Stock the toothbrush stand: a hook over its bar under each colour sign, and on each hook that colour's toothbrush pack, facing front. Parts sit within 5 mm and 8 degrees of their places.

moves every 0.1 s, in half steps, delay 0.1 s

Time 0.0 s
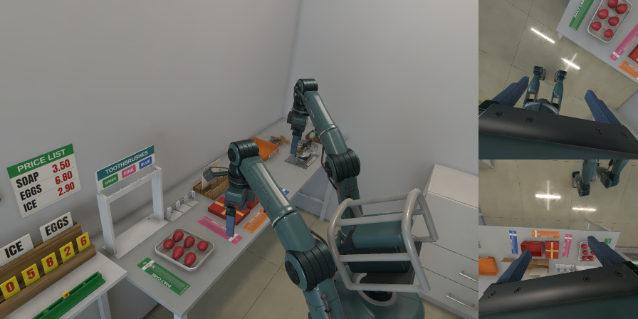C529 R566633528499600500471500404110e589615466 L515649435501600500529500596110e552624376

hold
B504499501
B516497504
B531493508
B545490512
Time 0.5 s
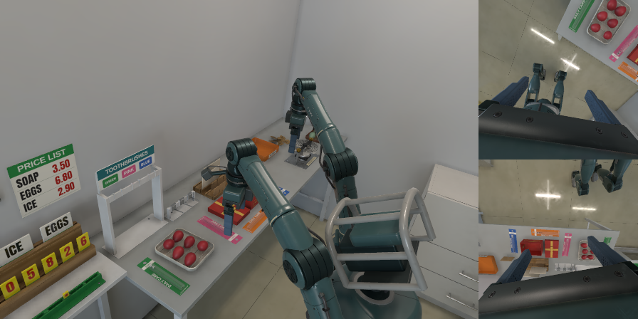C529 R562633529499600501472500404110e587615467 L512649436500600500528500596110e550624377

B554488515
B557488516
B556488515
B550489513
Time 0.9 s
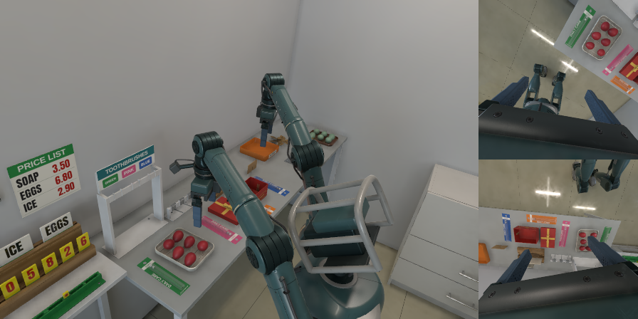C529 R535633538499600500476500403110e565615476 L489649442501600500524500597110e532624385

B539492510
B525495507
hold
hold
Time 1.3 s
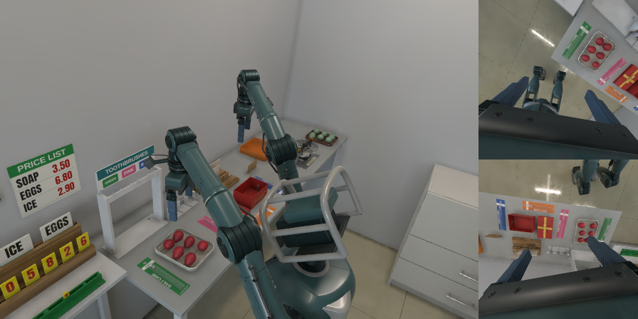C529 R517634543500600500479500402110e546615483 L474649446501600500521500598110e516624391

hold
hold
hold
hold
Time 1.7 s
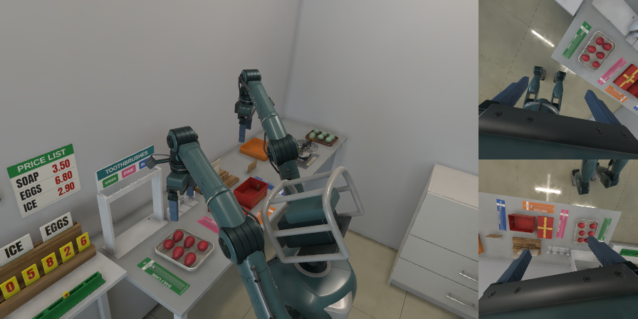C529 R519633543499600500479500402110e547615483 L475649446501600500521500598110e516624391

hold
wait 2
R502502504
R503506505500498500500
R505508509498496501500
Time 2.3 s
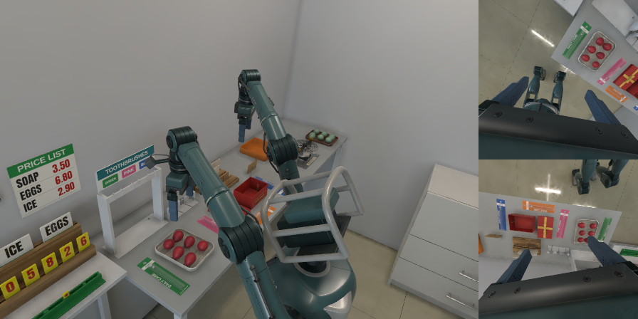C529 R519634543499600500479500402110e546615483 L475649446501600500521500598110e516624391

R504510512497496499500e490504507
R506512515497496499500e484508509
R507514517497496499500e486508508
R510516519498494501500e489506508
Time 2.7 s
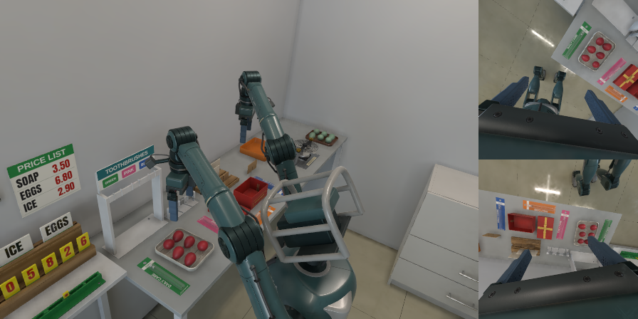C529 R520636546499600499482499402110e545616484 L475649446501600500521500598110e516624391

R514518522498492501500e487508509
R515520524498492501500e484510513
R516520525498492501500e482510514
R517522527498490501500e482510514
